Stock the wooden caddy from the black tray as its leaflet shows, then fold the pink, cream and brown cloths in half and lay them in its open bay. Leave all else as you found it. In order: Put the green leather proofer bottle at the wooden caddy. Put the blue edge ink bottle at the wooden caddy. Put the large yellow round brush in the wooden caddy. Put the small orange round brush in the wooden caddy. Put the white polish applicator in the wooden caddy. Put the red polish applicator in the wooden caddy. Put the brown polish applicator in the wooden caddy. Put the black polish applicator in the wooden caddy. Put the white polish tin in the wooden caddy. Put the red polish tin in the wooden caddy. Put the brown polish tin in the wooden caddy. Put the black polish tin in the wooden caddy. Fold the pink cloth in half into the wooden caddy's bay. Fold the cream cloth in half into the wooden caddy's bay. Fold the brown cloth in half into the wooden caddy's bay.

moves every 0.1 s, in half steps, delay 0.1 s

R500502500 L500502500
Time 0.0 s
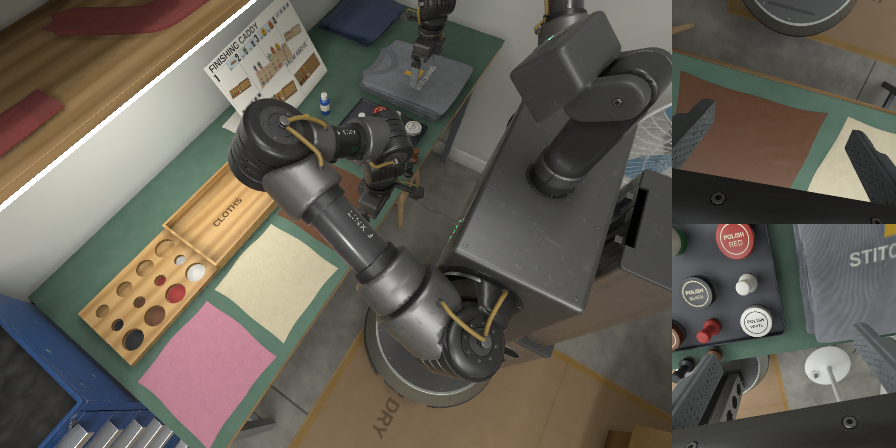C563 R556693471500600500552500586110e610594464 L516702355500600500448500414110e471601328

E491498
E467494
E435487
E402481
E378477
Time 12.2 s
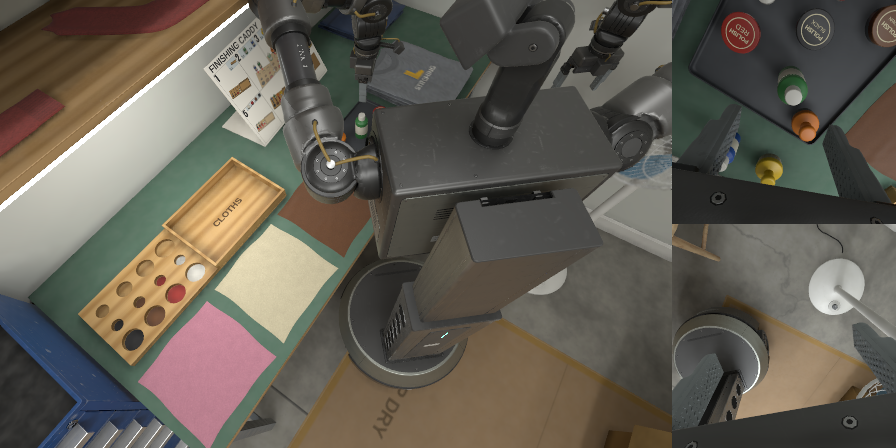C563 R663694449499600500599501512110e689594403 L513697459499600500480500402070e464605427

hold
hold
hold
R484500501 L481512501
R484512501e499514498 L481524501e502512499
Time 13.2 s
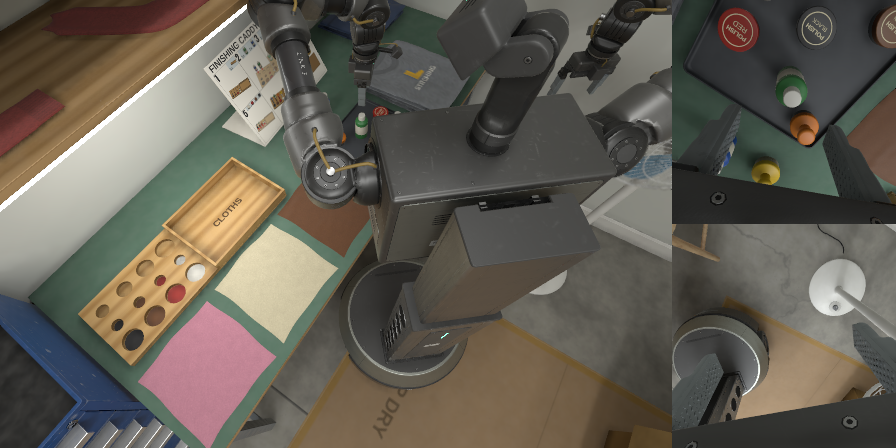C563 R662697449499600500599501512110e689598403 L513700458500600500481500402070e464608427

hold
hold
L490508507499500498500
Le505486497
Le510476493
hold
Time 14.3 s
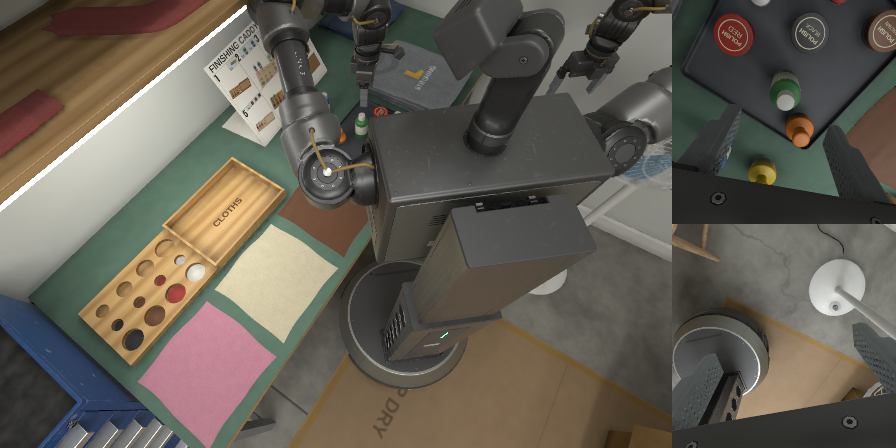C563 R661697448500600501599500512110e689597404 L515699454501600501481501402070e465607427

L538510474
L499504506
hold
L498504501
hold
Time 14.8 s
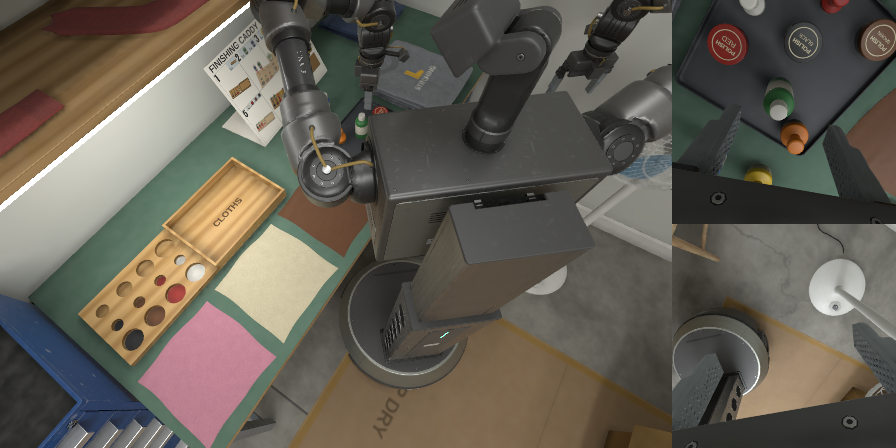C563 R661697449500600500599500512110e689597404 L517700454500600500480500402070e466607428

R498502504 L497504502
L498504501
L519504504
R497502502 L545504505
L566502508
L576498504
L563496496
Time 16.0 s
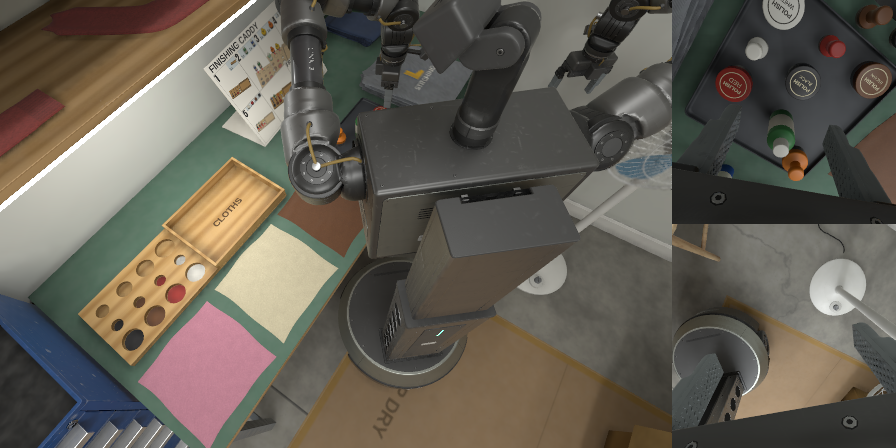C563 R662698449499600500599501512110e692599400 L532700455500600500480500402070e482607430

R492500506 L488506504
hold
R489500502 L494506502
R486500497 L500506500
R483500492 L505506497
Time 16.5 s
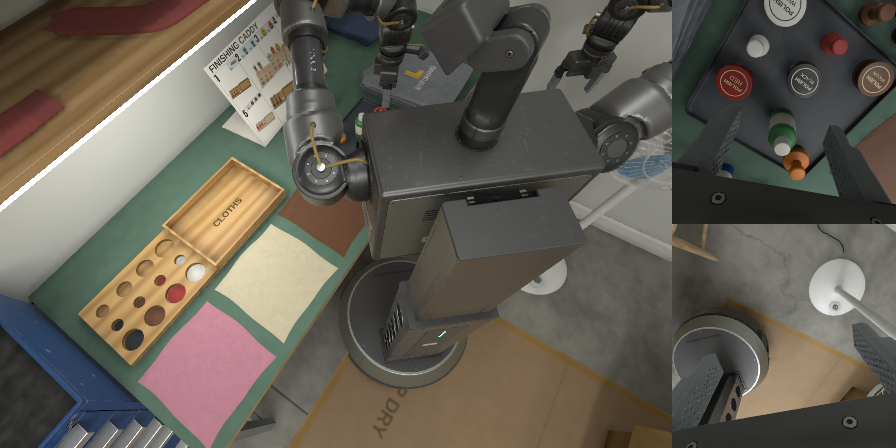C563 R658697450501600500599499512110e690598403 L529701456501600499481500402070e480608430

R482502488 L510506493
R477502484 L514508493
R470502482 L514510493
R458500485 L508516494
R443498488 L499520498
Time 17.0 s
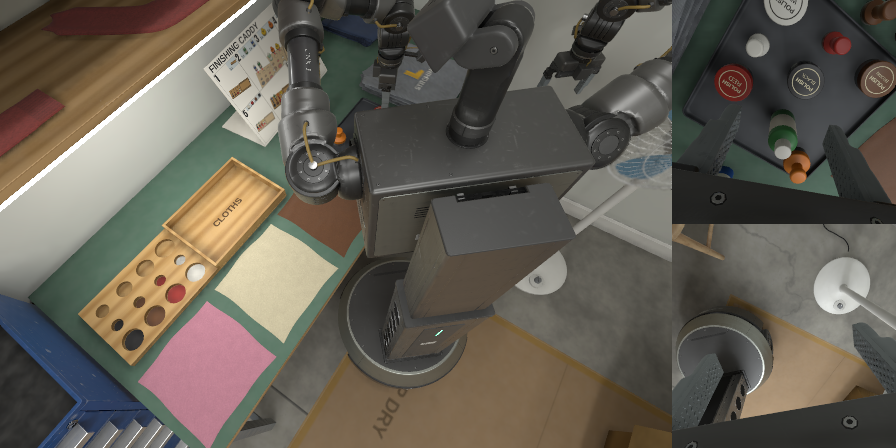C563 R651697447500600500599500512110e688597404 L531703455500600500480500402070e482609431

R436498488 L494522502
R434498489 L491522501
R440498490 L494520499
R449498489 L499518498
R462500487 L507514495
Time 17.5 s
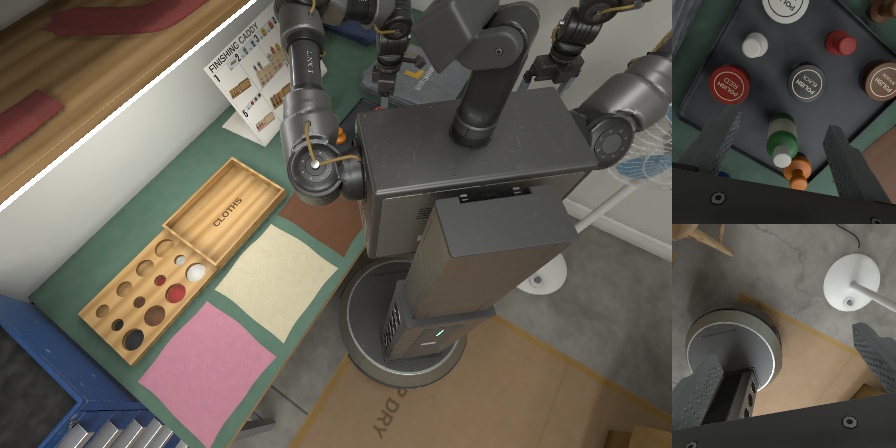C563 R635696445501600500599499512110e679592412 L529708456501600499481500402070e482613432

R472500488e449486542 L510510493
R482500491e458496538 L509508496
R485502493e462498536
R492502498e463492531 L500506500
R497500499
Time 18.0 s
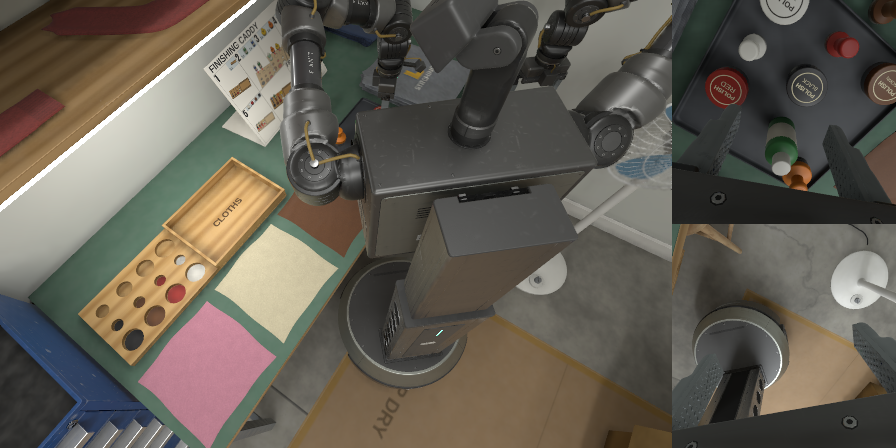C563 R627696443500600500599500512110e677593415 L530710455501600500480500402070e482614433

R503500501 L501502497
hold
hold
R506502498 L504500499
R504502499
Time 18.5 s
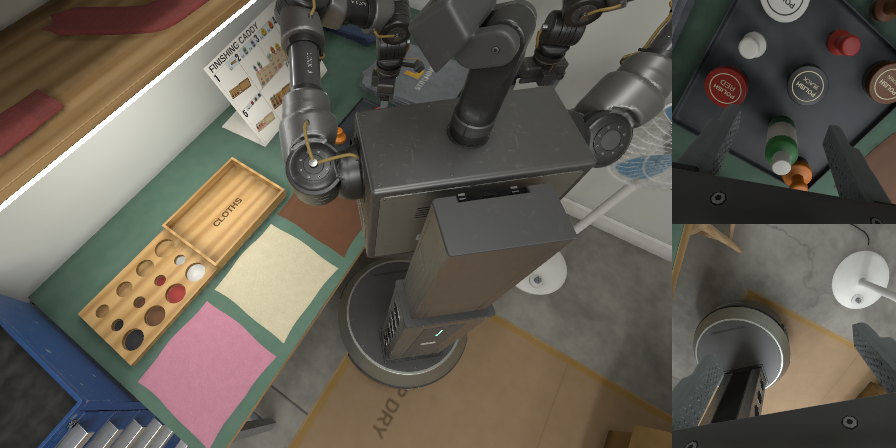C563 R627696443500600500599500512110e677593415 L529710455501600500480500402070e482614433

R502502503 L501500502
R501500509 L498500504 B497500498
R500500514 L497500509 B494500496
R501500516500498500500 L498500511 B492500494
R498500521 L496500515500498500500 B490500493
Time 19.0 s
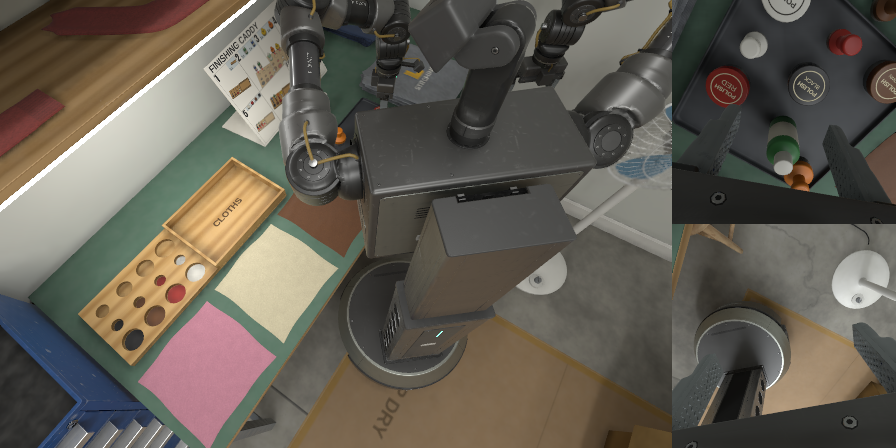C563 R627696443500600500599500511110e676593413 L529710455501600500480500402070e483614431

R495502528500498500500 L492502520 B488500491
R492502533500498500500 L489500525500496500500 B487500490
R490502537502496499500 L487500527 B486500489
R487502539503496500500 L483500527501496502500 B485500489
R484502539501496502500 L482502526501496502500 B485500489
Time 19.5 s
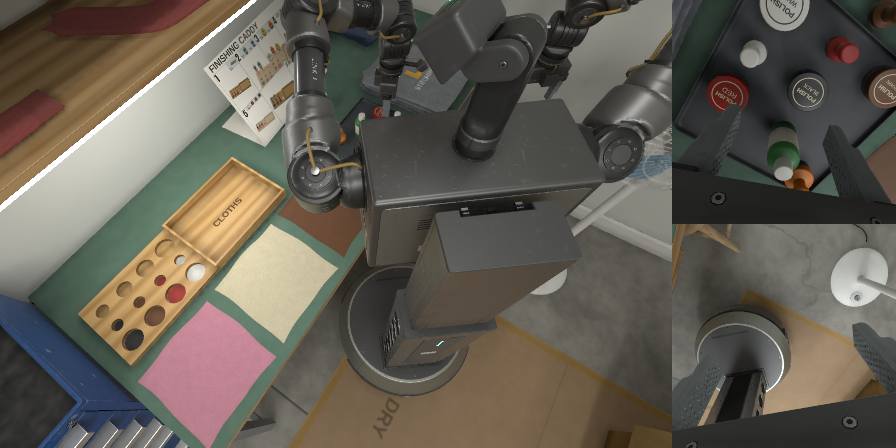C563 R629696442501600500599499510110e674593406 L532710456501600499478499402070e487615427

R484500542501496502500 L479500526500496500500 B485500489
R485500542500496500500e437500546 L481500525500496500500 B486500489
R483502539500496500500e446512548 L480502523502494499500 B487500490
R483502537500496500500e453520547 L481502521 B488500492
R486502530500496500500e457520545 L481500518501496502500 B489500494
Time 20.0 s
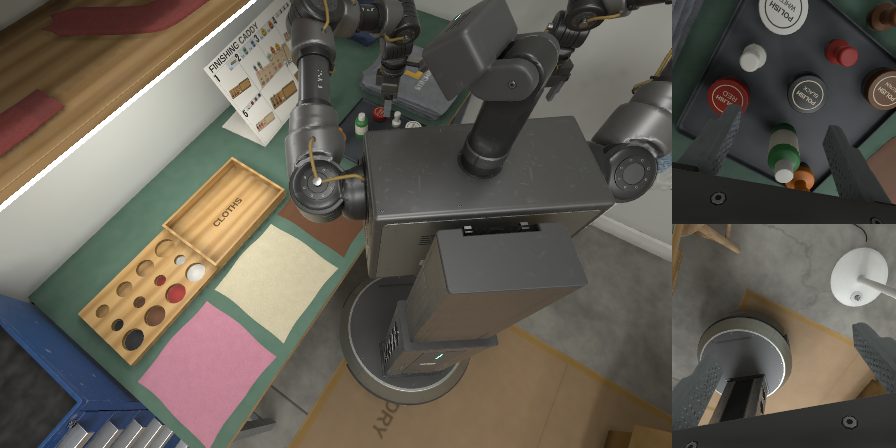C563 R629696442500600500600500510110e673596401 L532710456501600500479500402070e488615422

R488502526500496500500e456518544 L485500513501496502500 B491500495
R490502519e457512539 L487500506500496500500 B493500497
R490502513502498499500e456504535 L488502502 B496500499
R492502509502498499500 L490502501500498500500
R495502504500498500500 L493502498
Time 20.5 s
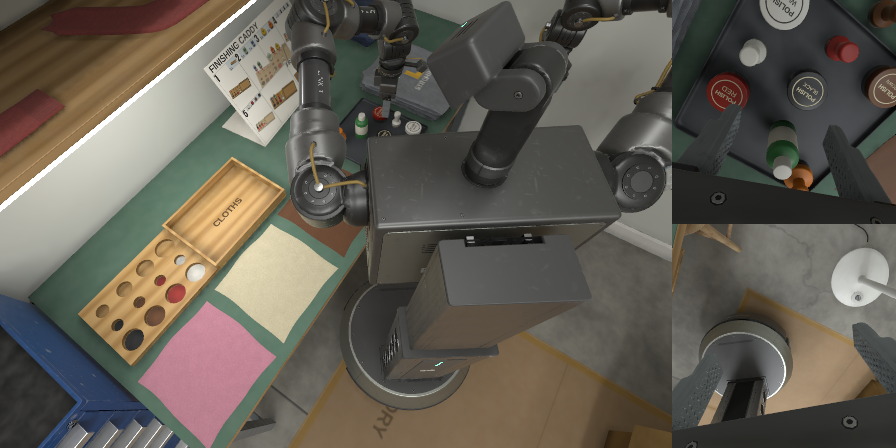C563 R628696443500600500599500511110e672599401 L530710455501600500479500402070e487615420

R498504501 L497502497
R503502497
hold
L503500497
hold
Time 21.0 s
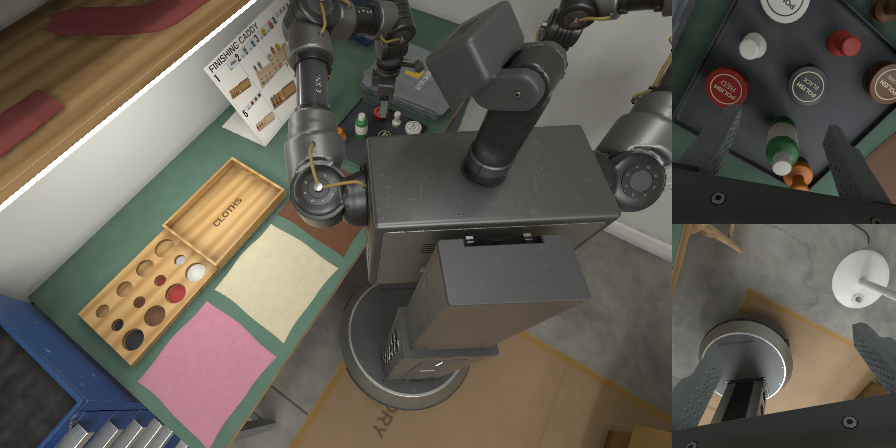C563 R627696443500600500599500512110e672600401 L529710455501600500480500402070e487615420

hold
hold
hold
R502502496 L502500496
hold
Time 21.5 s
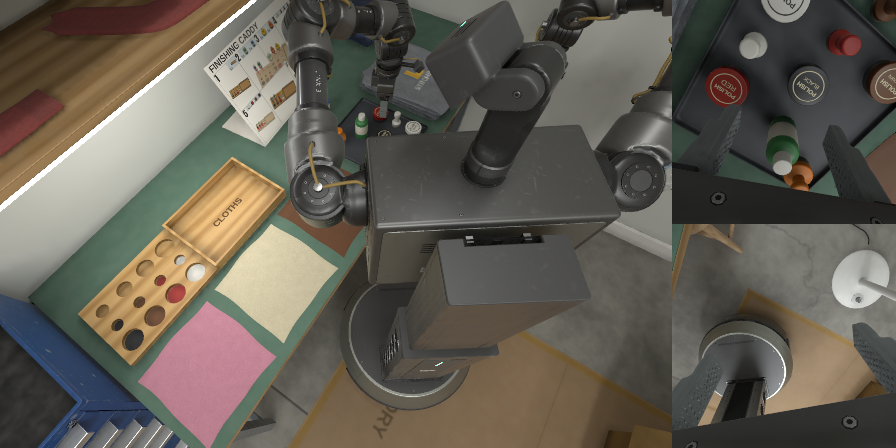C563 R627696443500600500599500512110e672600401 L529710455501600500480500402070e487615420

Re461496519 Le476508499
R503500497e463500515 Le477512498
Re465502514 L503498497e476514497
Re463504513 Le476514497
Re462506511 Le476516494
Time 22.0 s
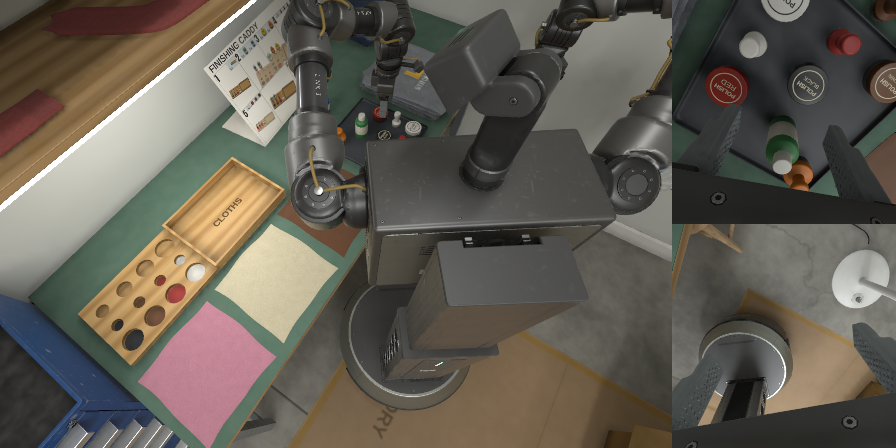C563 R627696443500600500599500512110e672601400 L529710455501600500480500402070e486616419

Re462510511 Le476520494
Re461514509 Le478520492
Re462516508 Le477522491
R504500499e462518508 Le478524490
Re462518508 Le478524490
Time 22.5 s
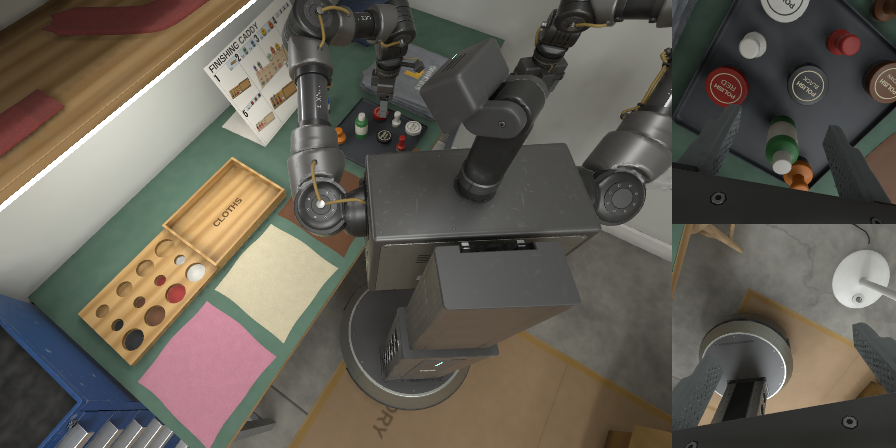C563 R627696443500600500599500512110e672606397 L529710455501600500480500402070e486620417

Re461520509 Le479524491
R503502497e462522511 Le481526490
Re461524512 Le481526490
Re461526512 Le481526490
Re459524514 L503502497e483526489
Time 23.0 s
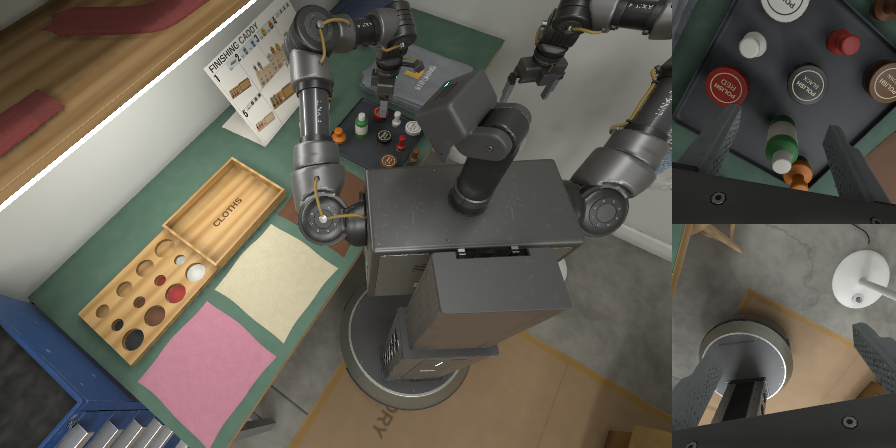C563 R626696443500600500599500512110e671614394 L529710455501600500480500402070e486624414

Re460522515 Le482524491
R503504497e460520518 Le484522493
Re460518521 Le482520494
Re460514521 Le483520496
L503502497
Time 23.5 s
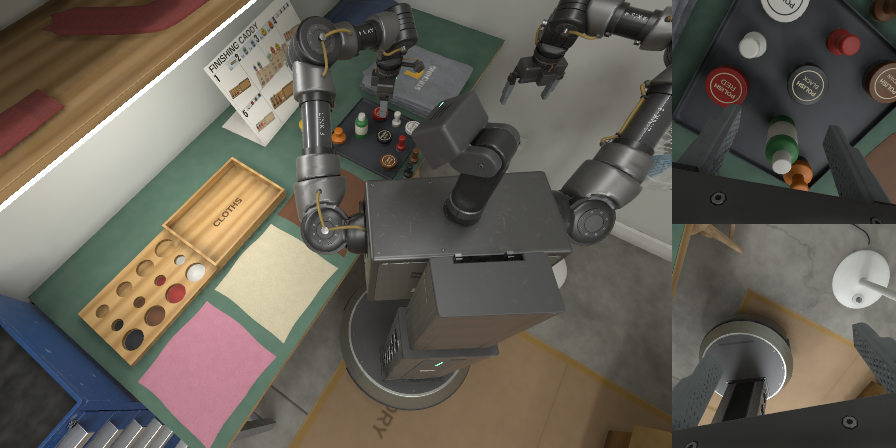C563 R627696443500600500599500512110e671621393 L529710455501600500480500402070e487627412

Re461502522 Le482514500
hold
hold
hold
hold
L495504497
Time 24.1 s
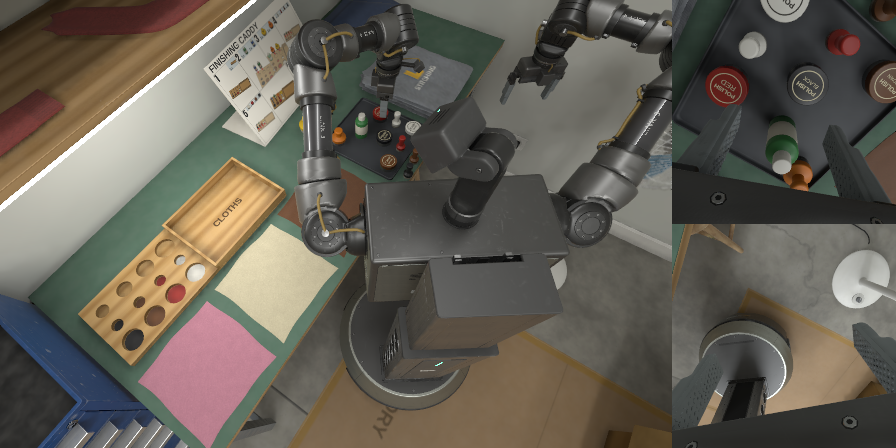C563 R627696443500600500599500512110e671622393 L529710455501600500480500402070e488628411

L486504499500500500497e467502499
L475506498
L466504497
L455506499
L448510500501498502497
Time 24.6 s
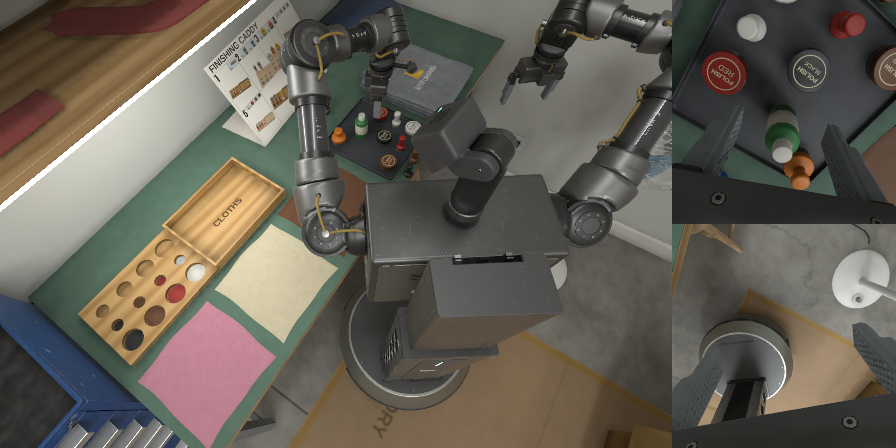C563 R627696443500600500599500512110e671622393 L522711455501600500480500402067e481627410

L446520498
L451532497
L469550497498500501500
L487562498
L500568497
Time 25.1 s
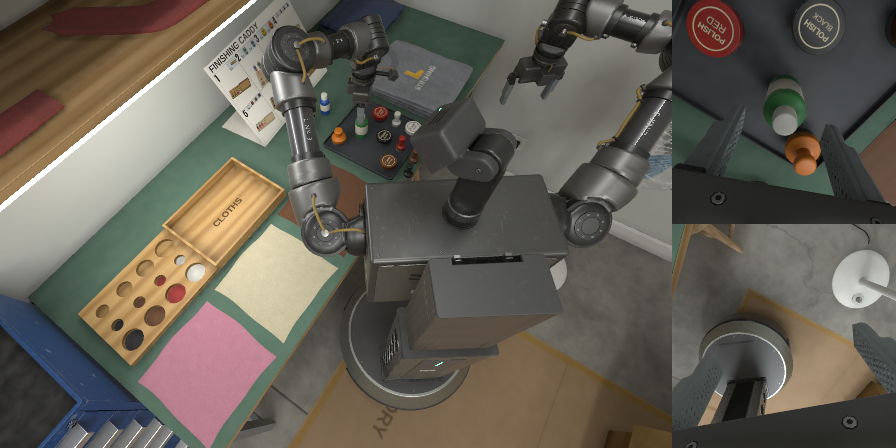C563 R626696443500600500599500512110e671622393 L511720455500600500481500402064e473632411

L503562497
L503554497
L503544497
L503532497
L503524497
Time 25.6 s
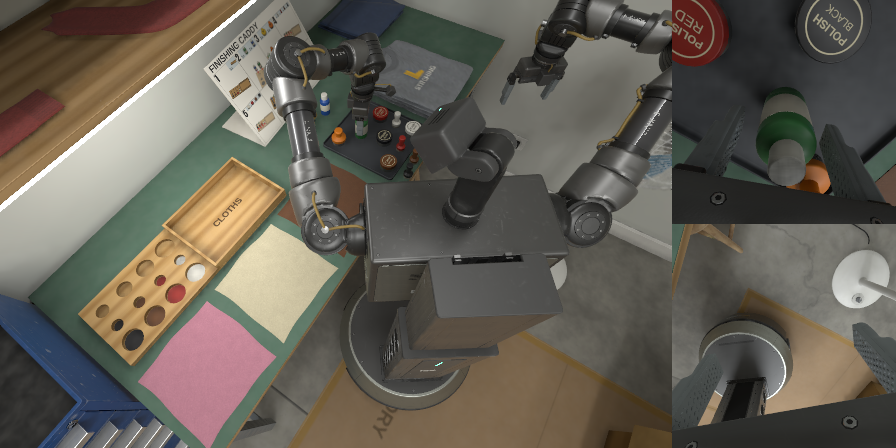C563 R626696443500600500599500512110e671622393 L511733455500600500481500402064e472640415

L503514497
hold
hold
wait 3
L506500495
hold
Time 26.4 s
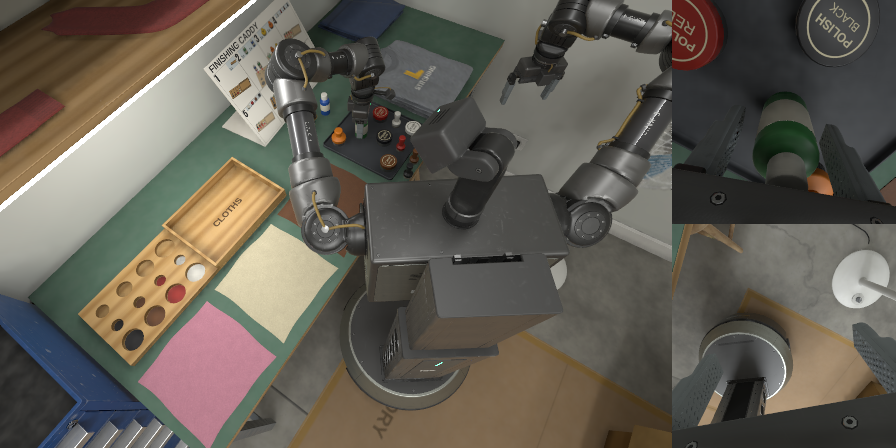C563 R626696443500600500599500512110e671622393 L512734455500600500481500402064e472641415

hold
hold
L502502496500500500494
hold
hold
L503500497500500500494
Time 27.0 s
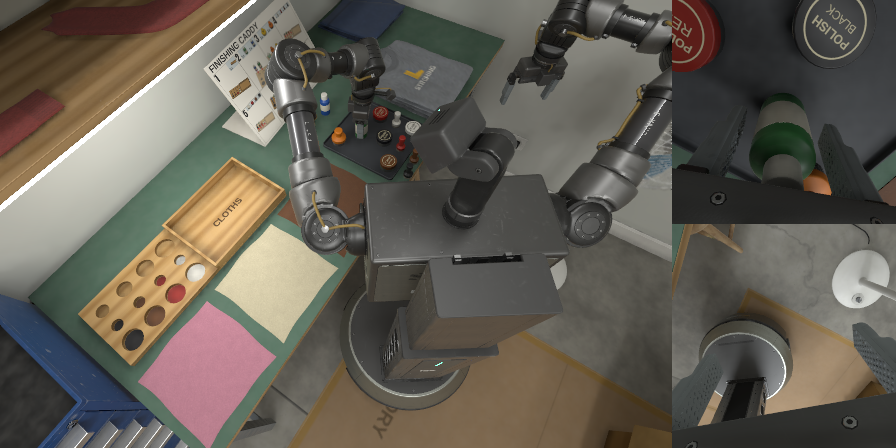C563 R626696443500600500599500512110e671622393 L512734455500600500481500402058e472641415

L503500497500500500494
L503500497500500500494
L502500499500500500494
L502500499500500500494
L503500497500500500494
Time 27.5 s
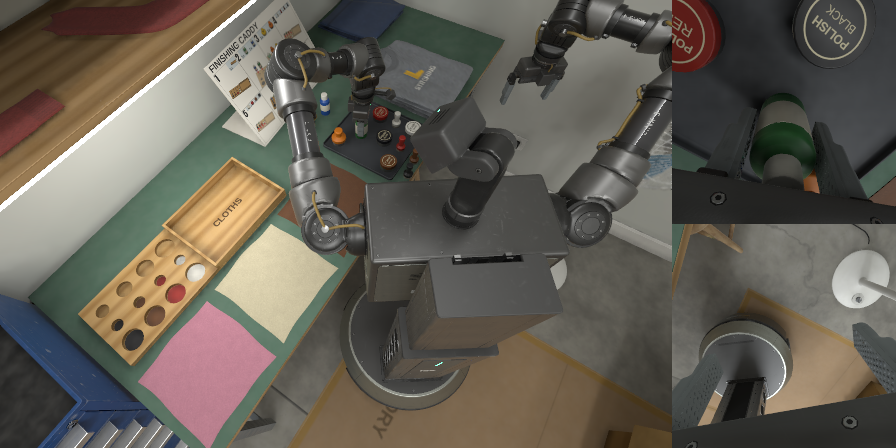C563 R627696443500600500599500512110e671622393 L512734455500600500481500402044e472641415

L503502497501500502494
hold
hold
L503502497500500500494
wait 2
L503486497
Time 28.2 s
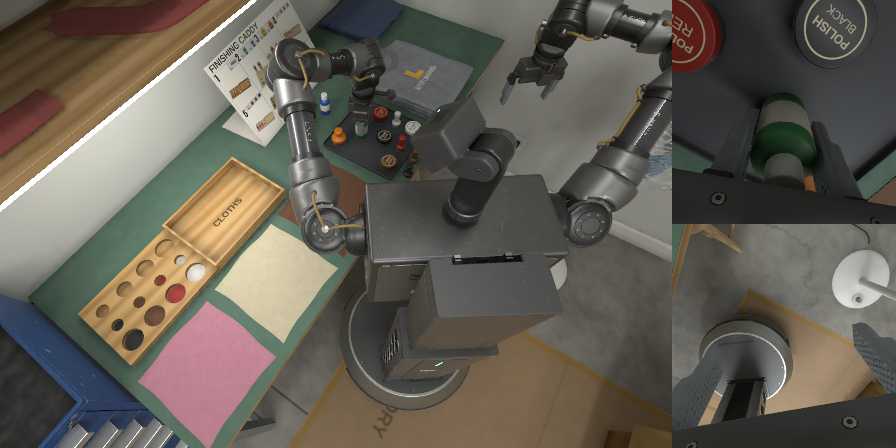C563 R626696443500600500599500512110e671622393 L512734455500600500481500402041e472641415

L503470497
L506448498499498498500
L507432496499496498500
L510426494500492500500
L515428493500488500500
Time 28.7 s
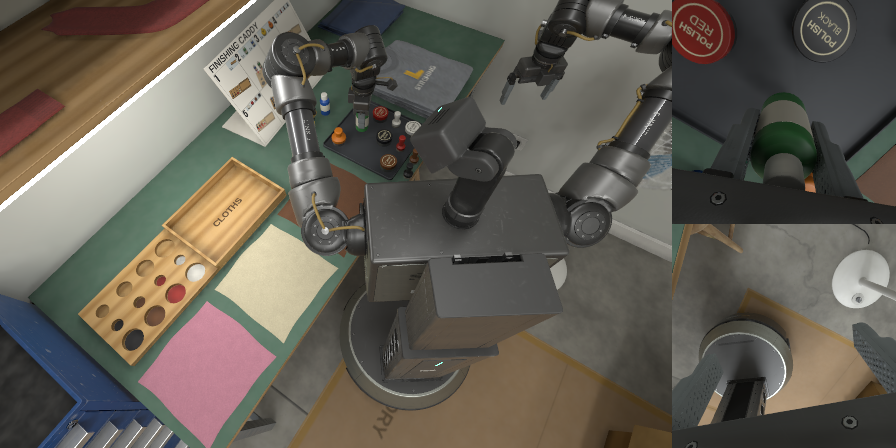C563 R626696443500600500599500512110e671622393 L513722455501600500483500401041e473633412

L515442493498488501500
L512456495498490501500
L507478496
L505492496
hold
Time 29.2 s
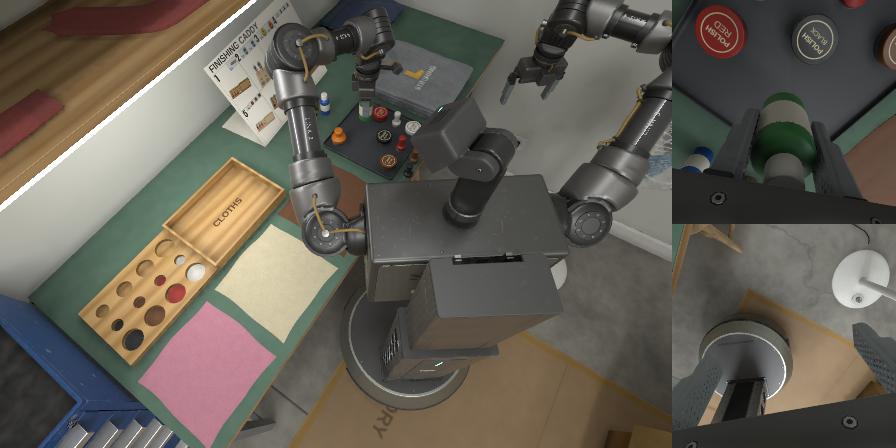C563 R627696443500600500599500512110e671622393 L515712454500600499490499400041e475628410

hold
hold
B500500503
B500500511
B500500524
L497500497 B500500536
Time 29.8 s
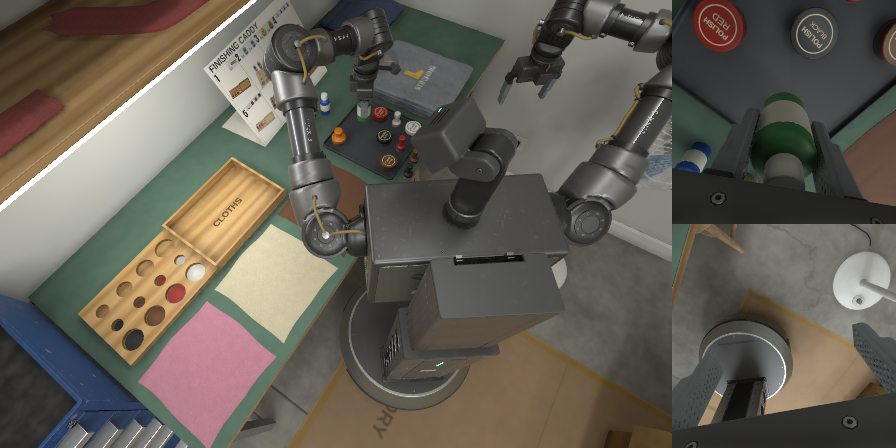C563 R622696445500600500599500515110e668622397 L510712453500600499493499400041e472628407

R499500498 B500500547
R499500498 B500500556
R501502497 B500499563
L502500496 B501499569
B501499574
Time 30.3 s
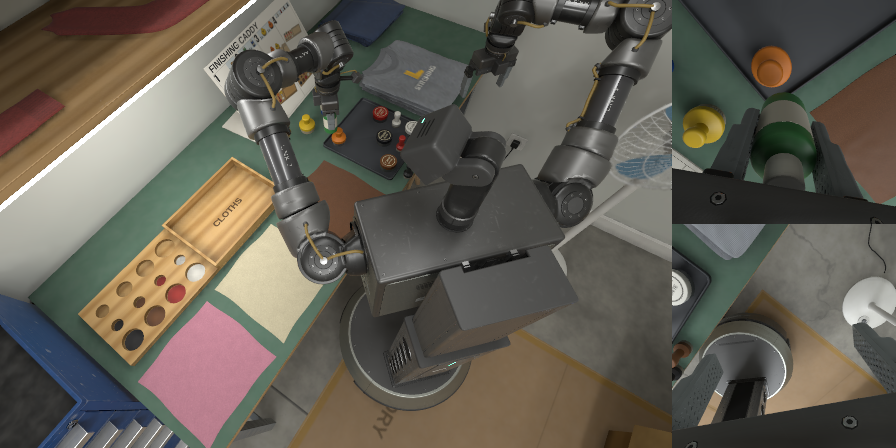C563 R591696456500600500593500536110e646622419 L480712439500600499515499401041e453628386

R502502499e459498515 B501499576
B500499575
L503500497 B500499573
B500500570
B501500562
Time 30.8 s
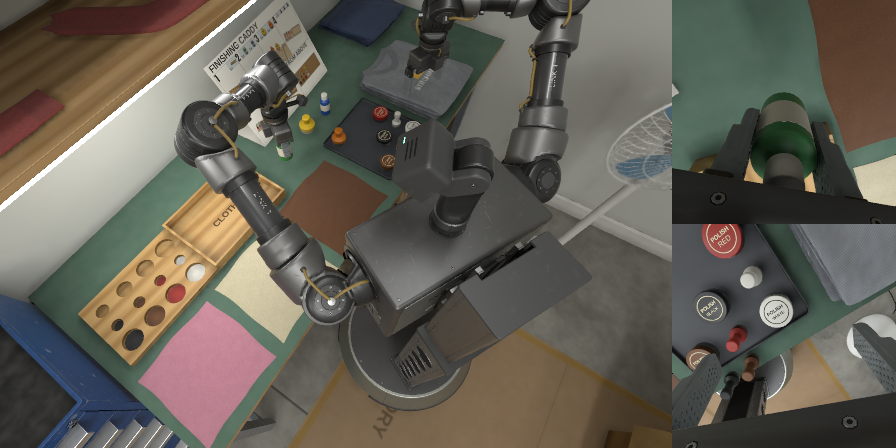C563 R545696460500600500578500563110e613623441 L445712409501600500545499411041e436628353

B501500554
R506502501 L506500501 B500500546
B500500535
R508500500 B500500522
L508500502 B500500510
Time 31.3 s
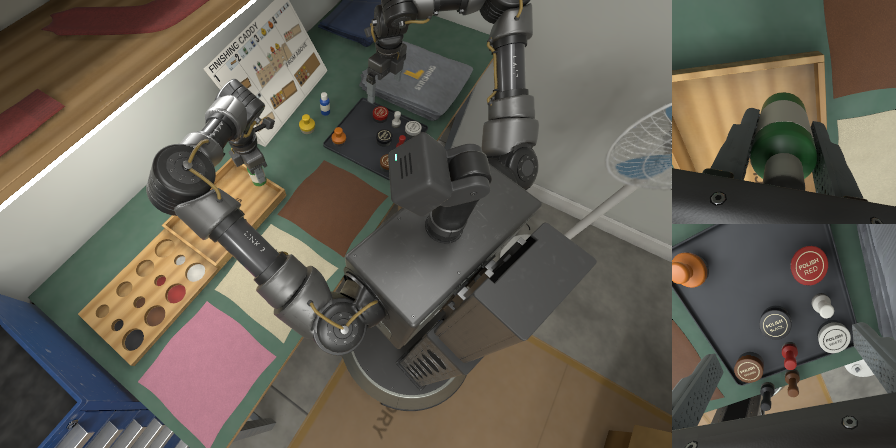C563 R526696457500600500569500573110e592623448 L433712393501600500556499417041e431628334

R510504502e462486488 L508500504
hold
R506502500
hold
hold
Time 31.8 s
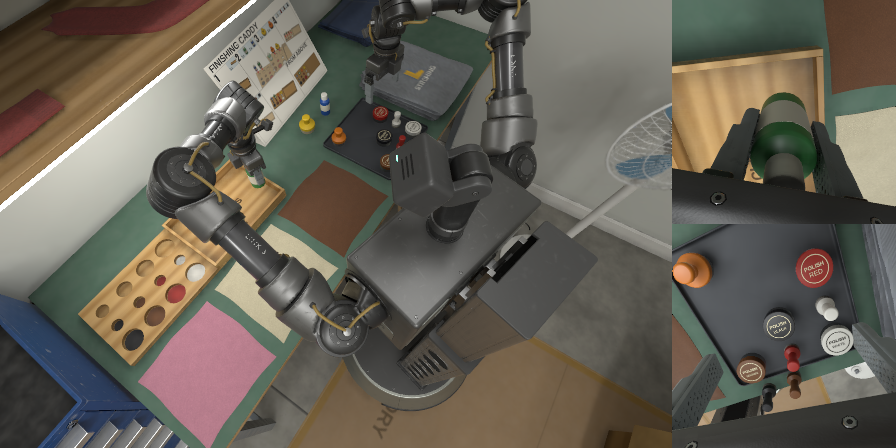C563 R526696457500600500568500573110e592622448 L433712393501600500556499417041e432628334

hold
hold
R504502498 L504500498
B507500503
B520500510
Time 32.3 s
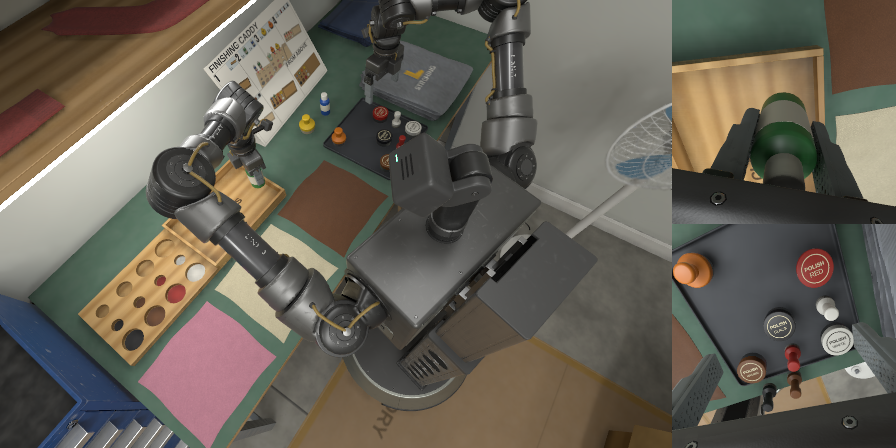C563 R526696457500600500568500573110e591622448 L433712394500600500557500418041e431628335

B531500516
B530501517
B520500512
hold
hold
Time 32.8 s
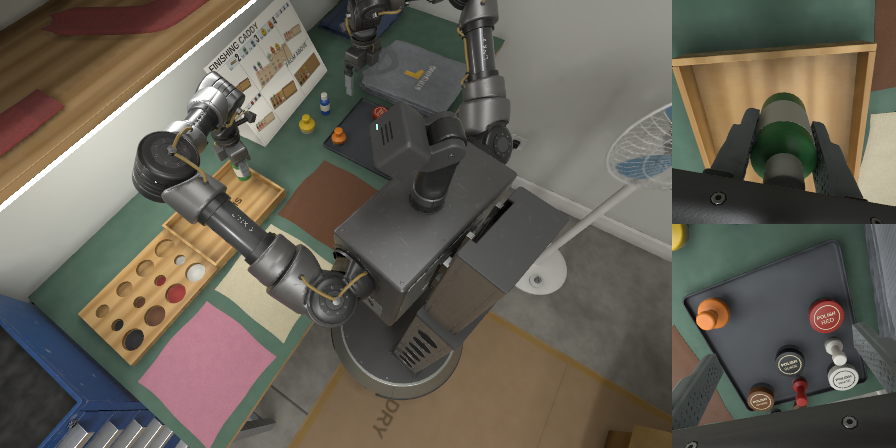C563 R510698469501600498565501576110e576620457 L420714401501600498560498420041e420628335

hold
hold
hold
hold
hold
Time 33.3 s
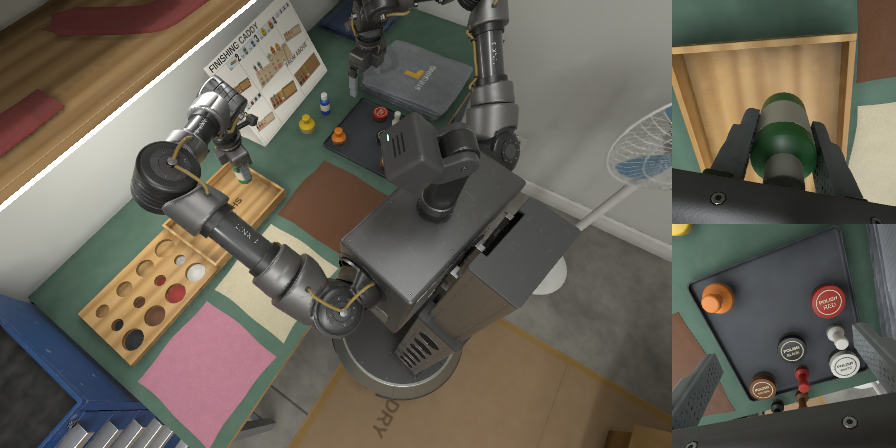C563 R512696465500600500565500576110e576620457 L422712398500600499560499420041e420628334

hold
hold
hold
L502500498
L488506492500498500500
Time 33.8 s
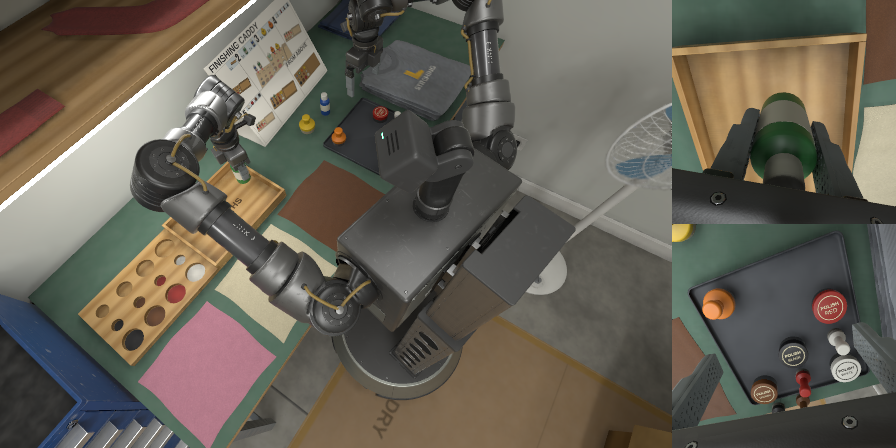C563 R512696465500600500565500576110e575620457 L422712398500600500560500420041e420628335

L481506479500494500500e496502496
L473502465500490500500e495496486
L466500457500486500500e489498478
L450502448500482500500e477506467
L438504440500480500500
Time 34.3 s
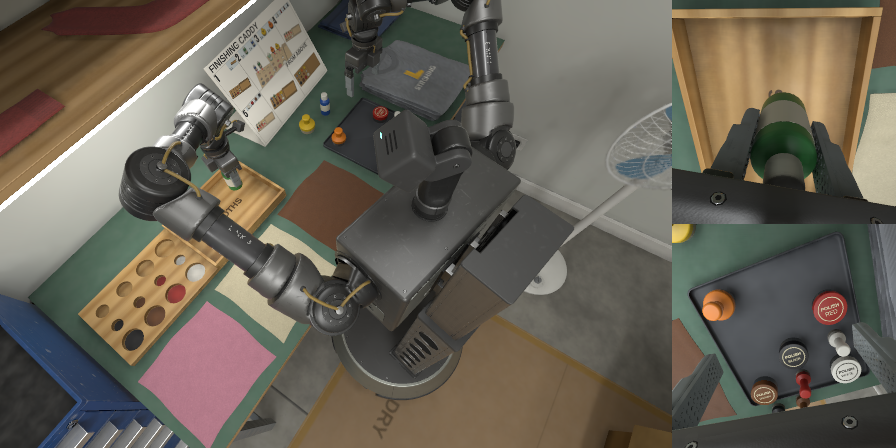C563 R512696465500600500565500576110e575620457 L413713390500600500567500426041e416627327

L431506429500478500500
L427506423500474500500
L425506421500474500500
L425504423500474502500
L425504423500474502500
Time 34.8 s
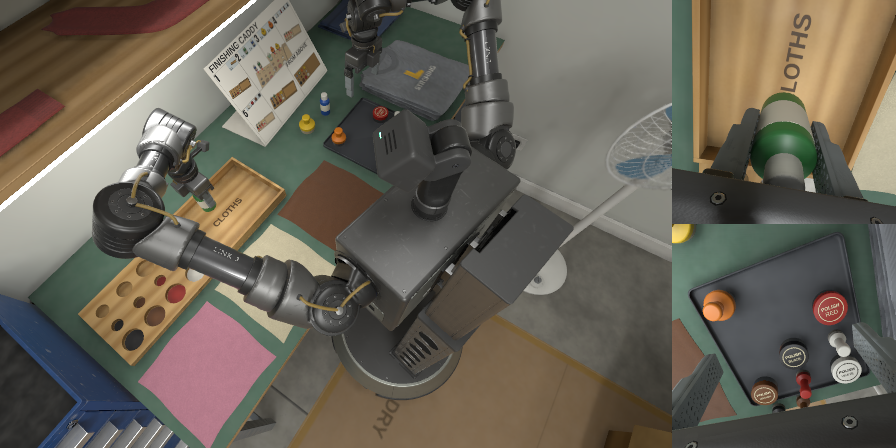C563 R512696465500600500565500576110e575620457 L393714370500600500582500443041e408630310

L425504423500474502500
L425506421500474500500
L425506423500474500500
L425506423500474502500e491514478
L425506423498474502500e493512484
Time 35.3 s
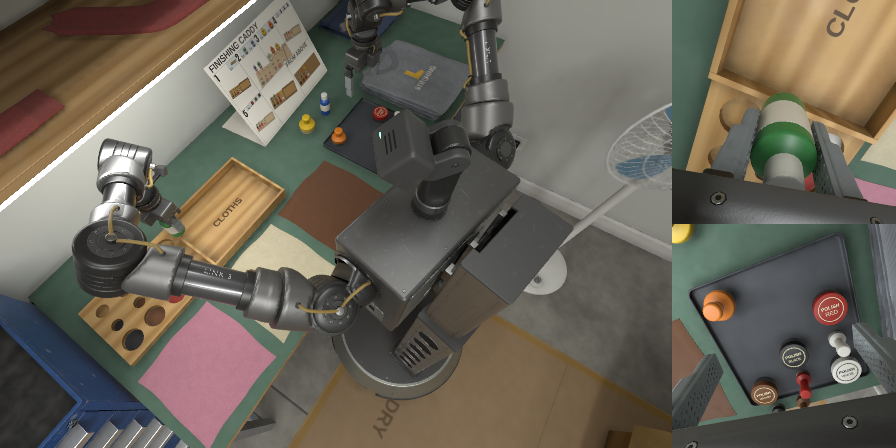C563 R512696465500600500565500576110e575621457 L375715353501600500592500461041e404633296

L427506425500474502500e492514488
L429508425500472500500
L427512425500478502500
L427514425500484502500
L433516427500488502500
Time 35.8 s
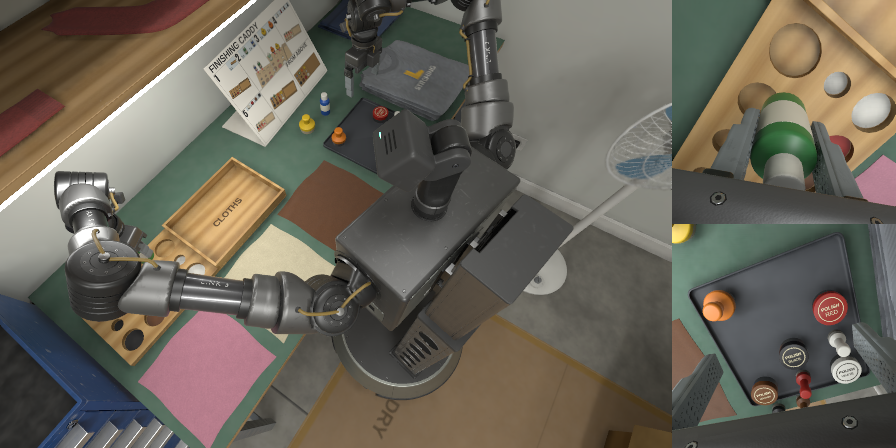C563 R512696465500600500565500576110e575620457 L356717335500600500598500480041e402637289

L439518432500488500500
L448516442498490500500
R502502498 L458514452498492502500
L469510465500494502500
L481508473
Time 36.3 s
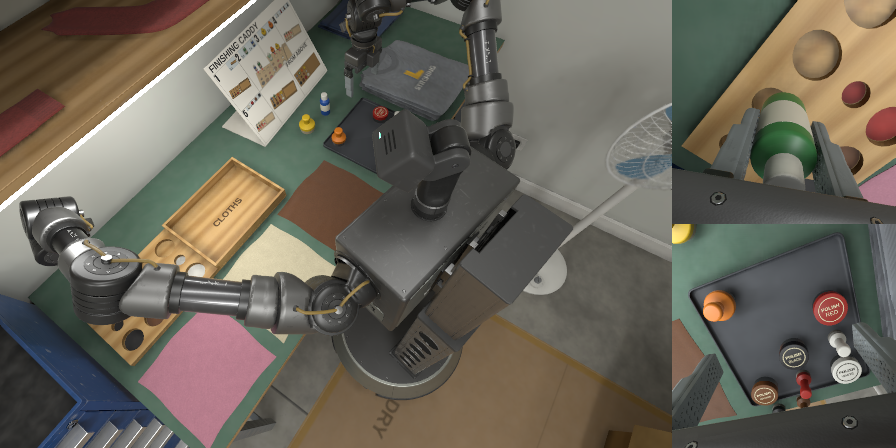C563 R512696465500600500565500576110e575620457 L343721322500600500599500488041e400642290

L493504484500498500500
L500502492
hold
hold
hold
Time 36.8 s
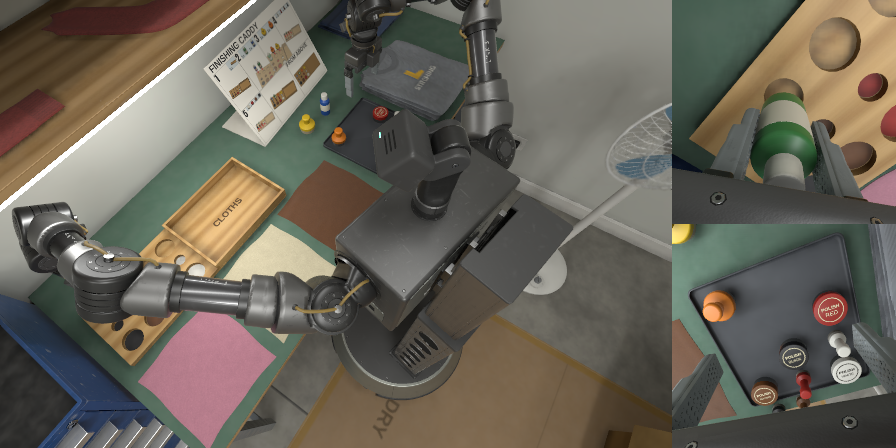C563 R512696465500600500565500576110e575620457 L341722320500600500599500489041e400643291

L506514498
L504528498500498500500
L504536500
L504534500
L506522500
